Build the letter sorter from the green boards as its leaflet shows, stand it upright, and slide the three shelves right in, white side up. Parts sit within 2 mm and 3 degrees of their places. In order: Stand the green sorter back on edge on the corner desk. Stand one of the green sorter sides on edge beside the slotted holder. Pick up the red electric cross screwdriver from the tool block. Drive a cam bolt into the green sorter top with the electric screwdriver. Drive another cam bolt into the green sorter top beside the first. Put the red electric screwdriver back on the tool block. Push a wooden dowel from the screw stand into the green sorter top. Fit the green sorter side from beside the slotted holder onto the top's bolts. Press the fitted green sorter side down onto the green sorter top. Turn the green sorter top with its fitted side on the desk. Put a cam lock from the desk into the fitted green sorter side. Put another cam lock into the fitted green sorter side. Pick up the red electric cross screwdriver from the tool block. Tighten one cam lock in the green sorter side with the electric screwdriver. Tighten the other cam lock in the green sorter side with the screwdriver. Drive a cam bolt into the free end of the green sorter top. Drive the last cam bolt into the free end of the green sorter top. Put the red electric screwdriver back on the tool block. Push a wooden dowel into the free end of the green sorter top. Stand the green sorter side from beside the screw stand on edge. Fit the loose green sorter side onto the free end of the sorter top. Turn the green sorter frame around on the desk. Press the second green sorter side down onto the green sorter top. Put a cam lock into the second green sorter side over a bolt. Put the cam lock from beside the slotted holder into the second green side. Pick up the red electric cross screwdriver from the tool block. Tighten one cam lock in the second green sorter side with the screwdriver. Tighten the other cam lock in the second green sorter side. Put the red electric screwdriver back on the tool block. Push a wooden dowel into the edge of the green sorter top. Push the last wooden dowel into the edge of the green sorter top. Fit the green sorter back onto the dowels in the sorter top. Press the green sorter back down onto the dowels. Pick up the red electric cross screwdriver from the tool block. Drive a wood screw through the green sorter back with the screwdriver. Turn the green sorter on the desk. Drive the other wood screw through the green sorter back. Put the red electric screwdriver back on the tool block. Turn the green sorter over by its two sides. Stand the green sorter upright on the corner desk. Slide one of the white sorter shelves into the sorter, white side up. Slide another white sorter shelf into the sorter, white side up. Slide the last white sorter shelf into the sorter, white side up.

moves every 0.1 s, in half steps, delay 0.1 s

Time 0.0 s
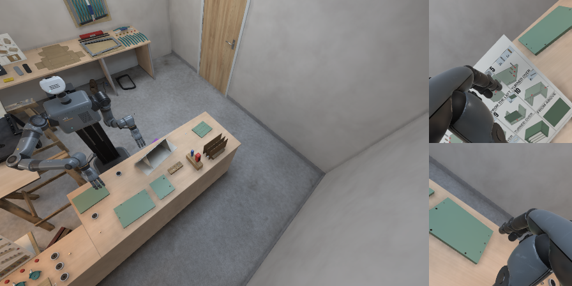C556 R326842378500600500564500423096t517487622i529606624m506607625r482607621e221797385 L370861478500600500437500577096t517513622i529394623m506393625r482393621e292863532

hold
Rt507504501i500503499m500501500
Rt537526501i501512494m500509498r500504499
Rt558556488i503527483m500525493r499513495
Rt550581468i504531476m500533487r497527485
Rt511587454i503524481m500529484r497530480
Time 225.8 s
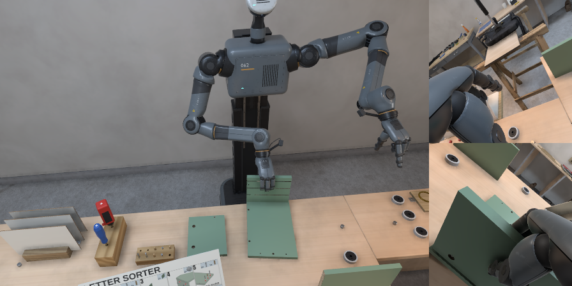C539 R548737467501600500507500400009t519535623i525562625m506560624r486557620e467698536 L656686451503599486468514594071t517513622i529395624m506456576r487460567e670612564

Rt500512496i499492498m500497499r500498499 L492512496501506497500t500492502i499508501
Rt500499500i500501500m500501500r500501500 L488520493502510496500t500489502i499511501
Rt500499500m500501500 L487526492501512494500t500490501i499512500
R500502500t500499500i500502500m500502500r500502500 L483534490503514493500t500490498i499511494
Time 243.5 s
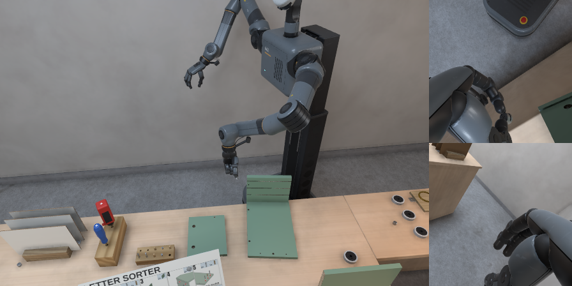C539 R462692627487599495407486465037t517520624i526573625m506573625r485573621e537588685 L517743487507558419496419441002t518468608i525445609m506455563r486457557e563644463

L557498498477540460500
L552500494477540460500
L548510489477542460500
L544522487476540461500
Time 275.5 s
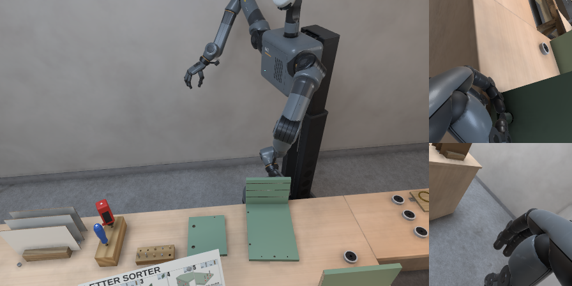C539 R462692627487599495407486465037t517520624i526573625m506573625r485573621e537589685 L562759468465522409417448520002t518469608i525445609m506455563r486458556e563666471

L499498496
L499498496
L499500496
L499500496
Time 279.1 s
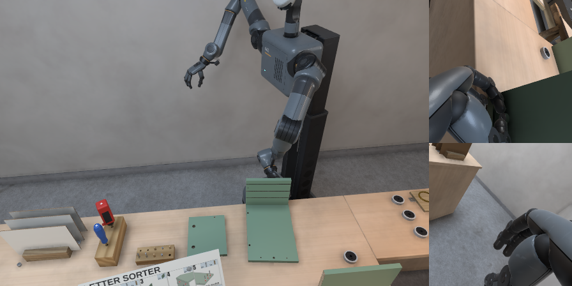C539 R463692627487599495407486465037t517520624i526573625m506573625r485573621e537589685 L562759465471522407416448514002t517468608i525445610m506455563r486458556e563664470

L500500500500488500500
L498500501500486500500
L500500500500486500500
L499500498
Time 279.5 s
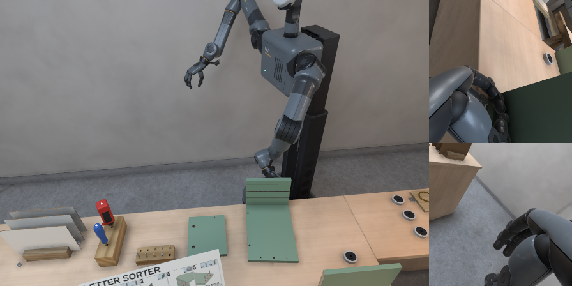C539 R462692627487599495407486465037t517520624i526573625m506573625r485573621e537589685 L562759465480521404415448506002t517468608i525444610m506455563r486458556e564664470

L501500497
hold
L501500494
hold
hold
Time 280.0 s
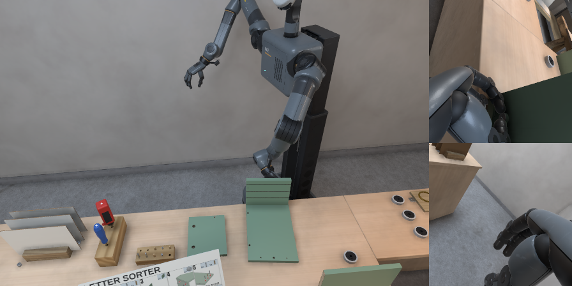C539 R462692627487599495407486465037t517520624i526573625m506573625r485573621e537589685 L562759465481522404415448505002t517468608i525444610m506455563r486458556e564664470

hold
L501500497500510500500
L502500499500520500500i499509494
L502500499501526502500
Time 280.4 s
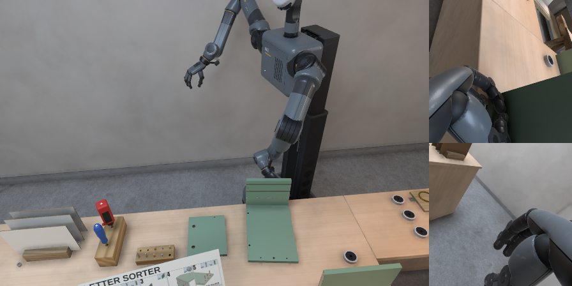C539 R462692627487599495407486465037t517520624i526573625m506573625r485573621e537589685 L562759465476521405415448510002t517468608i525445610m506455563r486458556e564664470

L500500500501524502500
L499500498500514500500e512504497
L498500497
L499500496
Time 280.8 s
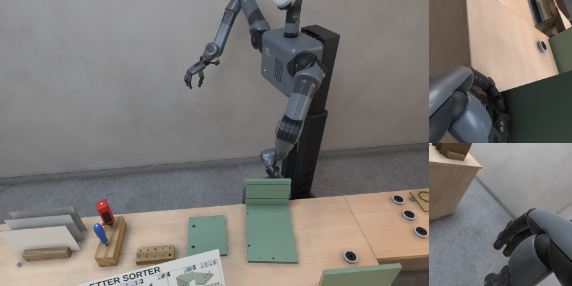C539 R463692627487599495407486465037t517520624i526573625m506573625r485573621e537588685 L562759465464522409417448521002t517469609i525445609m506455563r486458556e565664470

hold
L499500496
hold
hold
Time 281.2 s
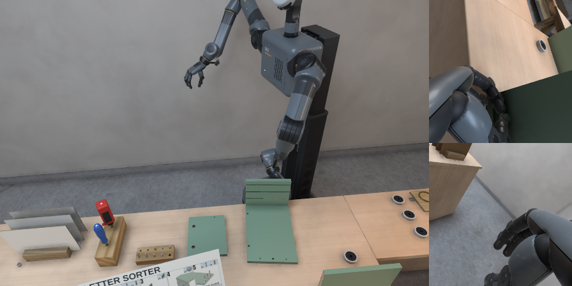C539 R462692627487599495407486465037t517520624i526573625m506573625r485573621e537589685 L562759464463522409417448521002t517469609i525445609m506455563r486458556e566664469

hold
L499500498496496501500
L499500498490492500500
L500500500488488501500
L500500500488488501500
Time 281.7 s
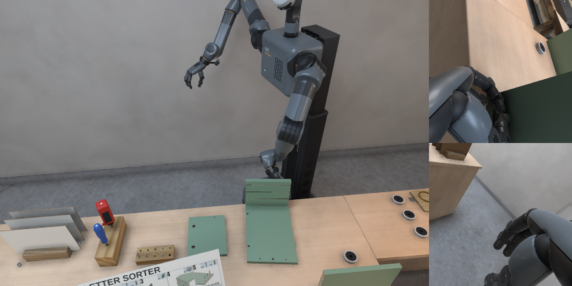C539 R463692627487599495407486465037t517520624i526573625m506573625r485573621e537588685 L562759464467517407416449520002t517469609i525445609m506455563r486458556e565667471

hold
hold
L501500497
hold
L499500496
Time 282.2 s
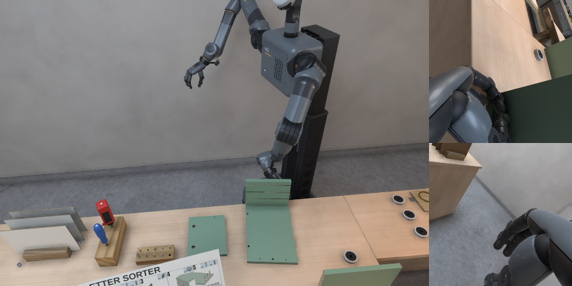C539 R462692627487599495407486465037t517520624i526573625m506573625r485573621e537588685 L562759464471513405416449519002t517469609i525445609m506455563r486458556e565668472

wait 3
Lt502495498i500504498
Lt500499500i500501500
Lt500501500i500499500
Lt500502500i500498500
Lt500503500i500497500
Lt500504500i500496500
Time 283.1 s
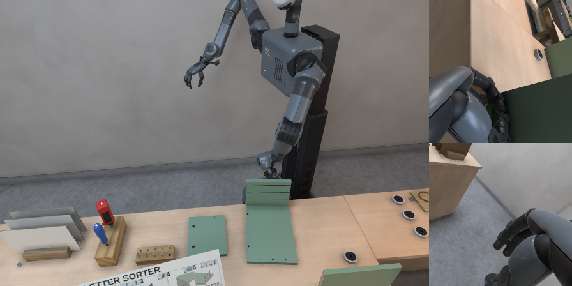C539 R462692627487599495407486465037t517520624i526573625m506573625r485573621e537588685 L562759463471514405416449519004t517470609i525444609m506455563r486458556e565668472

Lt500507500i501488500m500501504r500501504
Lt500504499i501487500m500500506r500501505
Lt500501499i501488500m500500506r500502509
L502500496i501493500m500500506r500500508
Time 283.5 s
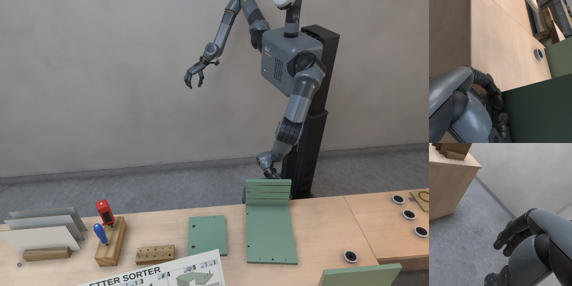C539 R462692627487599495407486465037t517520624i526573625m506573625r485573621e537588685 L561759464471514405416449518015t517476608i526432609m506456568r487459560e565668472

Li500498500m500500505r500500507
Li500503500m500501504r500500507
Li499505500r500499507
hold
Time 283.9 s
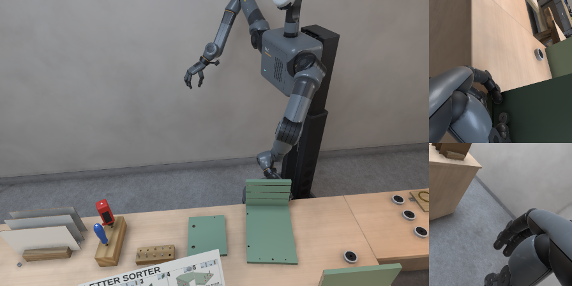C539 R462693627487599495407486465037t517520624i526573625m506573625r485573621e537589685 L561759464471514405416449518015t517475607i526430609m506456574r487461568e565667471

L502500499m500500501r500498503
L503500508
L499500513r500498501
L489498515r500500497
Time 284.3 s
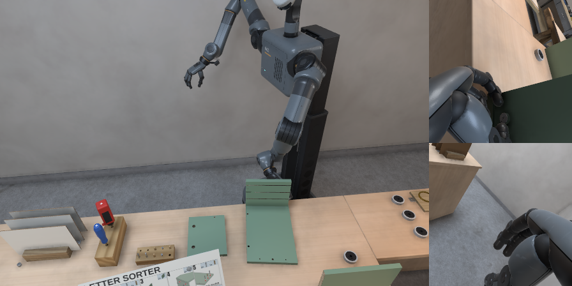C539 R462693627487599495407486465037t517520624i526573625m506573625r485573621e537589685 L562759464471514405416449518013t517474608i526433609m506456575r487459572e565668472

L479494512r500501495
L471492508
L476494500
L486498490
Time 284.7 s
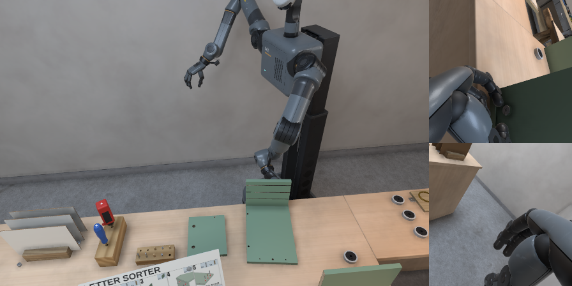C539 R462692627487599495407486465037t517520624i526573625m506573625r485573621e537588685 L557758467471513405416449519013t517474607i526433609m506456575r487460567e563668473

L495500486
L499500488
L499500488
L498500487i500499501
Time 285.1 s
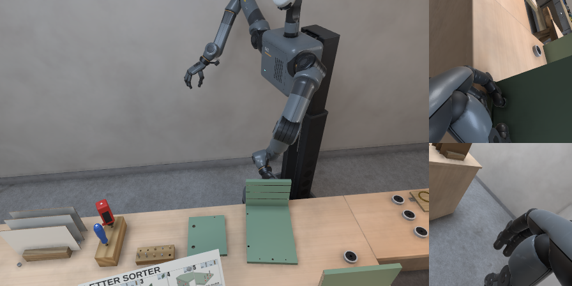C539 R463692627487599495407486465037t517520624i526573625m506573625r485573621e537588685 L556758465471514405416449518013t517474607i526434608m506456575r487460567e563667473

L498500487
hold
Li500499501
hold
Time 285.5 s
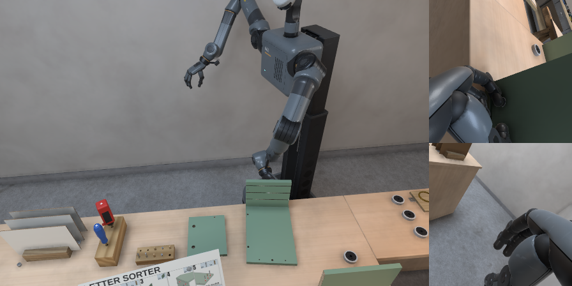C539 R462692627487599495407486465037t517520624i526573625m506573625r485573621e537588685 L555757463471514405416449518013t517474607i526433608m506456575r487460567e563667472

hold
R497498499t500495500i500505500m500505500r500505500 L501498516i500499501
R494498499t500490500i501510500m500511500r499511500 L503492537
R493496500499502503500t500486500i501514500m500514500r499514500 L504478553
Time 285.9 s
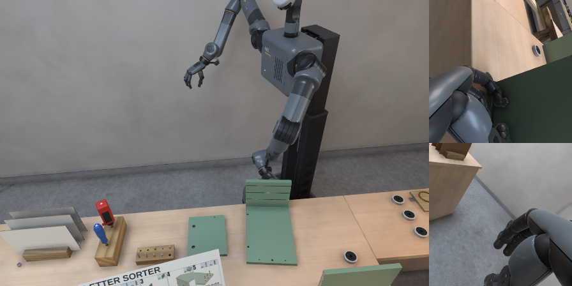C539 R462692627487599495407486465042t517518624i526576625m506576625r485575621e537588685 L556757466471514405416449518013t517474607i526433609m506456575r487460567e563667472

R492496503 L504464555499498503500
R491496504499502503500 L496456544501488512500
R488496503r500502500 L488454528503474525500i500500499
R486494500499502503500 L480456514505464535500
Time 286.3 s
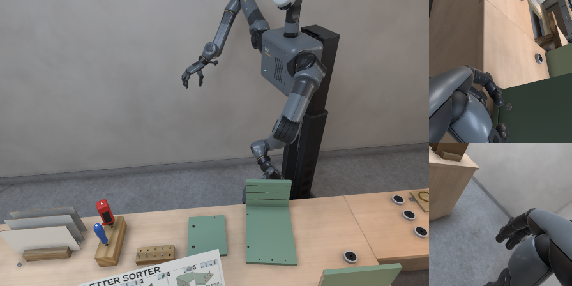C539 R460691628485599495407484466065t517506624i527588625m506588625r484587621e537589685 L556749476476513404418444513014t517474607i526432609m506456575r487460567e562666473

R484492499499502503500 L476460507507458539500e500454476
R483492500501504504500 L475460505508456540500e500448476
R481492504501504504500 L473458504507456542500e514450471
R479490505499504506500 L475456503507456542500
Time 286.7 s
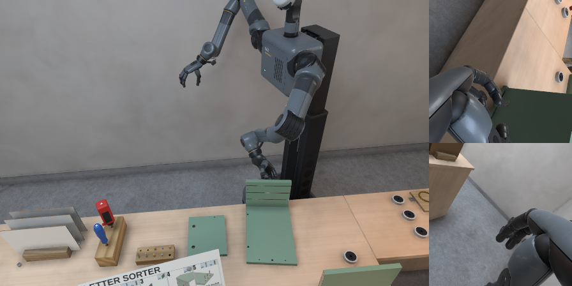C539 R456690628482598495407482469066t517505624i527588625m506588625r484588621e536589685 L551739478507516401443420483013t517474607i526433609m506456575r487460567e564655465

R479490505499504506500 L477458501507456542500
R476490504501504504500 L476458500507456542500
R475490505501504504500 L476458500508456540500
R475488505499506506500 L476458497508456540500
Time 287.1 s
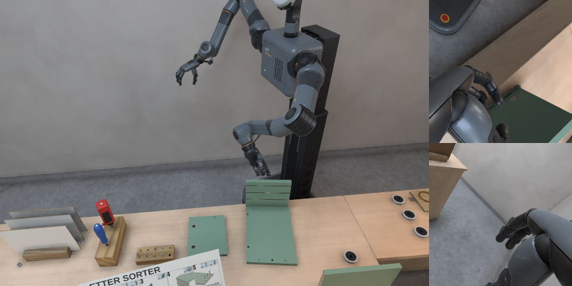C539 R451688629479598496407479471066t517505624i527588625m506588625r484588621e535590685 L547731479530526408475409467013t517474607i526433609m506456575r487460567e570648461

R475488505499506506500 L477460494507456542500
R474490508499506503500 L476460493507456542500
R474490508499506503500 L476460490508456540500
R473488506499506503500 L475460485508456540500
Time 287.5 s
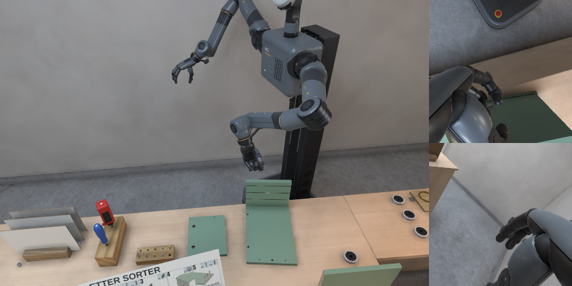C539 R444685630476597496406476476066t517505624i527588625m506588625r484588621e533592686 L541721478549545426522411460013t517474607i526433609m506456575r487460567e583636456

R473490506501506502500 L473458482507456542500
R472490509501506502500e489496491 L466454475507456542500
R473490511501506502500 L460448467508458543500
R473492511501508502500 L457448459508458543500
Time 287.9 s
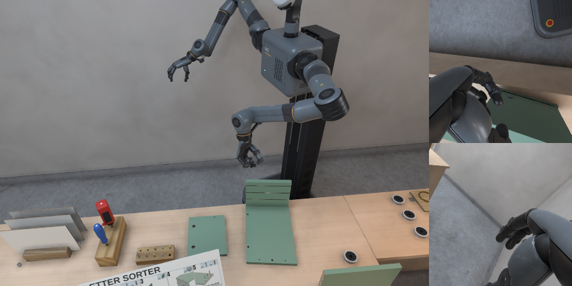C539 R438683632475597498405475480066t517505624i527588625m506588625r484588621e531591684 L534712473553566446561427470013t517474607i526433609m506456575r487460567e596625455

R475494510500508500500 L458452453508456540500
R475494510499506498500 L457454447508456540500
R478496507501506497500 L456456446507456542500
R478498507501506497500 L457458447508456543500
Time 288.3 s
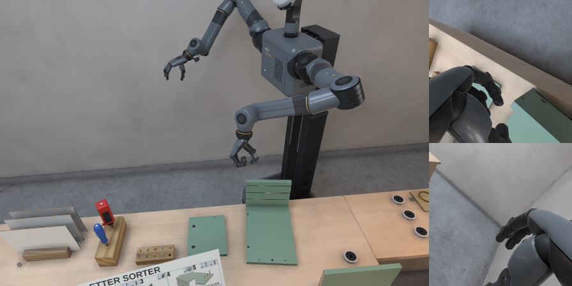C539 R433682634476597499404476485066t517505624i527588625m506588625r484588621e528590682 L524702463544584467587452492013t517474607i526433609m506456575r487460567e606617457

R480498506499506496500 L457458447508458543500
R483500504500504493500 L458456446507458542500
R485502503500504493500 L459458448507456542500
R488504501498504494500 L459460448508456543500
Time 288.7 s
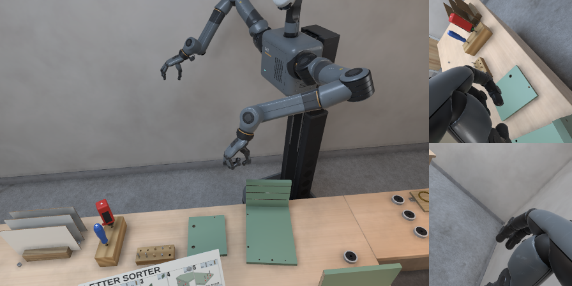C539 R429682635481598499403481489066t517505624i527588625m506588625r484588621e525588677 L514693452523596483596481522013t517474607i526433609m506456575r487460567e612613459

R490502500498502494500 L458460449508458543500
R494502499499500496500e492496488 L460460452507460539500
R497502499499500496500e495500496 L466466458508462536500
R497502499e496502498 L474474469505472528500
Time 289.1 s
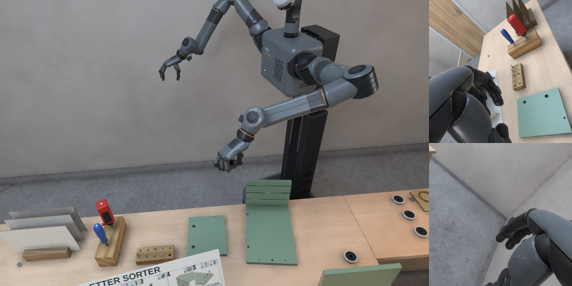C539 R428682635485599499402485490066t517505624i527588625m506588625r484588621e523587674 L504685441497600492586507550013t517474607i526433609m506456575r487460567e614611460

R497502499501500497500e496502498 L484482480501482519500
L490492490500490510500
hold
hold
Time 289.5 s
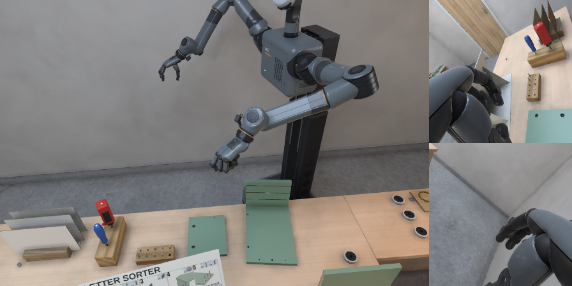C539 R427683635486599499402486490066t517505624i527588625m506588625r484588621e523587674 L502683438489599492580514558013t517474607i526433609m506456575r487460567e614612460

hold
B501500501
B505500508
B513500522
L498502497 B522501539
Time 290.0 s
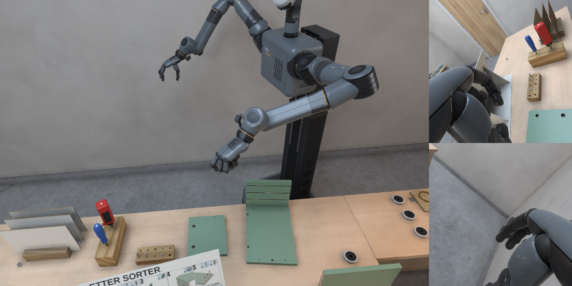C539 R426682632486599498402486488066t517505624i527588625m506588625r484588621e518587671 L503682437489599491580514559013t517474607i526433609m506456575r487460567e615612460

R493502493 L495504493 B530502553
L496506491 B536502562
R497500492 B540502566
B541503569
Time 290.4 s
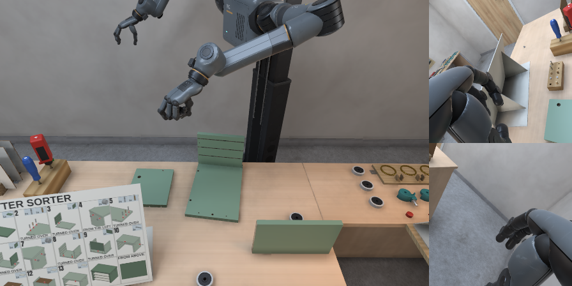C538 R378621613486599497403486478066t517505624i527588625m506588625r484588621e464525660 L475621427490599490573514567013t517474607i526433609m506456575r487460567e585550461

B540503569
B537502562
B532502551
B525501540
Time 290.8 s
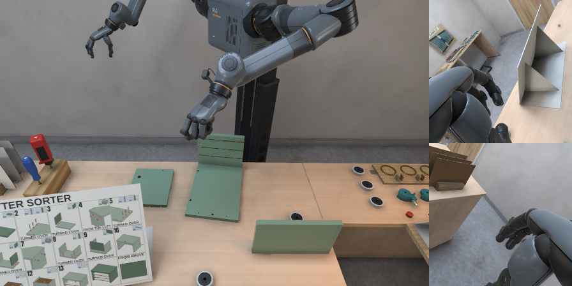C538 R362621573487599495409486461066t517505624i527588625m506588625r484588621e442525638 L492621407492599489560514579013t517474607i526433609m506456575r487460567e593550462

B516501526
R503498508 L502496506 B507500511
R504498512 L502494509 B501500507
B499500514
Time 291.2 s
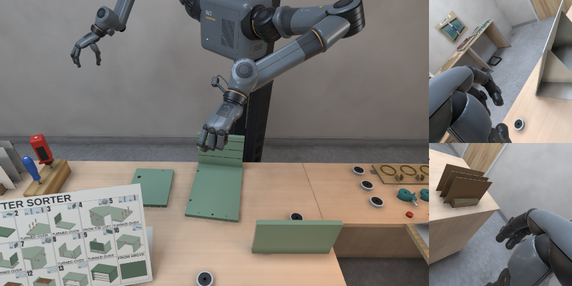C538 R357621552488599494413486453066t517505624i527588625m506588625r484588621e431525624 L501622398493599489553514584013t517474607i526433609m506456575r487460567e597550462

L500498503 B499500527
R501500494 L502502496 B500500540
R500500490 B500500550
B500500558
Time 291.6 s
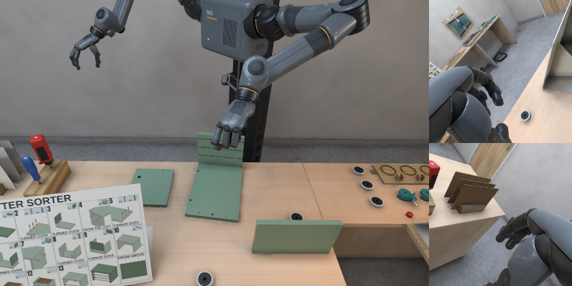C538 R360621538488599492417486446066t517505624i527588625m506588625r484588621e426526614 L516621398494599487545514588013t517474607i526433609m506456575r487460567e609550470

B500500564
R504498502 L504498505 B500500569
L502498503 B500500574
B500500577
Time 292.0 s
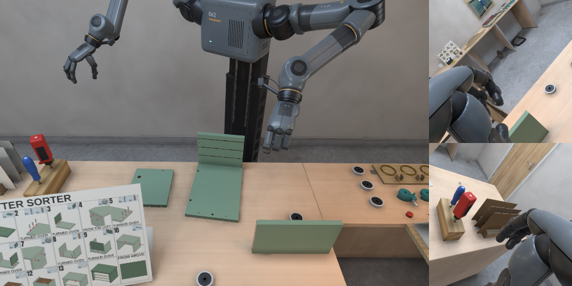C538 R369621509490599491428486432066t517505624i527588625m506588625r484588621e421526597 L547621397496599487529514595013t517474607i526433609m506456575r487460567e623550483

R500500497 L502502499501498502500 B500500578
L502500499 B500500578
L501498502500500500500 B500500576
R500498503 B500500572
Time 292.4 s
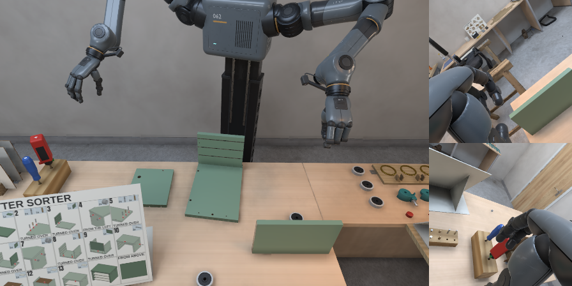C538 R391621467493599488448486416066t517505624i527588625m506588625r484588621e418526563 L592621407499599487503513599013t517474607i526433609m506456575r487460567e645550513

L498500501 B500500566
B500500559
B500500551
R498500501 B500500541
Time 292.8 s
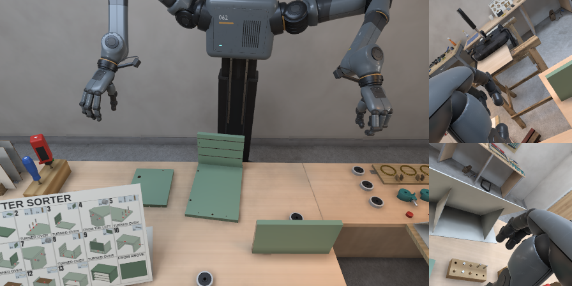C538 R414621442495599487466486407066t517505624i527588625m506588625r484588621e422525543 L623621422502599486483514598013t517474607i526433609m506456575r487460567e654550535

R497500502 L497498500 B500500530
B500500520
B500500509
R496500501 L496500498
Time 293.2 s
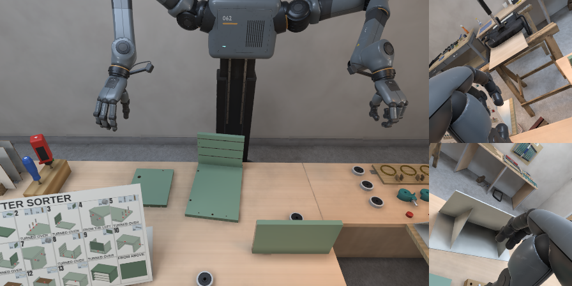C538 R425621433496599487473486405066t517505624i527588625m506588625r484588621e424525536 L635621430503599487476514596013t517474607i526433609m506456575r487460567e656550543

hold
hold
hold
hold
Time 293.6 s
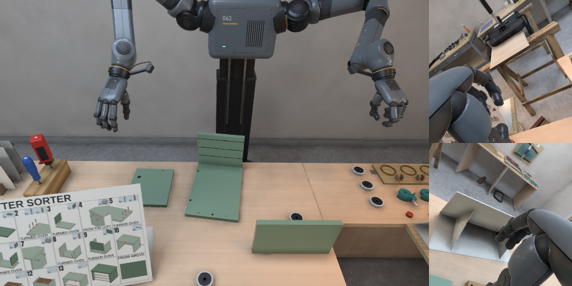C538 R425621433496599487474486405066t517505624i527588625m506588625r484588621e424526536 L635621430503599487475514596013t517474607i526433609m506456575r487460567e656550543

R483502508495504504500
R462504517491508507500
R440508527484512512500
R420510534480516516500e453550557
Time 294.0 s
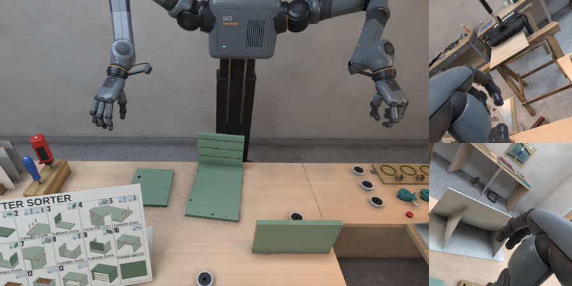C538 R419621435491598482470480407066t517505624i527588625m506588625r484588621e420529540 L635621430503599487475514596013t517474607i526433609m506456575r487460567e656550543

R410512535475522520500e468542540
R406510523473530524500
R408502496474538525500
R408492470480544526500
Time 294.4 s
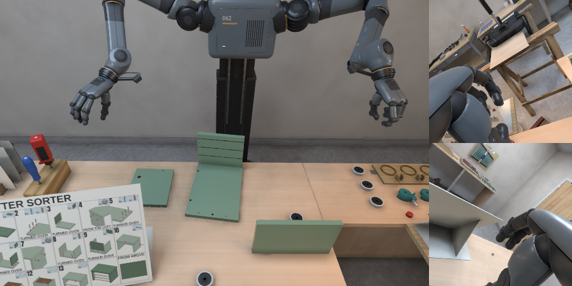C538 R396623439468588466456454423066t517505624i527588625m506588625r484588621e409544549 L635621430503599487475514596013t517474607i526433609m506456575r487460567e656550543

R400490464490548520500 L502500499
R393492464499548511500e479644476 L497498500
R394498471502540503500
R394500484506534495500
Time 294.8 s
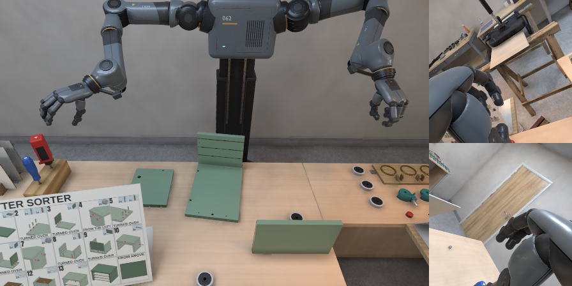C538 R373621432451584477437448442066t517505624i527588625m506588625r484588621e404573545 L635621430503599487475514596013t517474607i526433609m506456575r487460567e656550543

R391508504507530487500
R391516519507526477500
R397530537507522467500
R409540549508518458500
